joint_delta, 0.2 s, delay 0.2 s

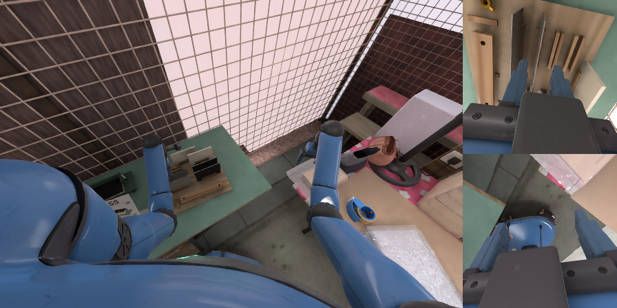R joints 2 33 79 0 -112 -2, 617 -234 226, 0 0 -100, 0 -100 0, 94. L joints 30 14 95 0 -109 99, 456 437 151, 0 0 -100, 77 64 0, 34. Torso joints 747. Base. Camera 102 17 903, 57 14 -81, 24 -97 0

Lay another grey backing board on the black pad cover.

L483501499505498518500 B500500500
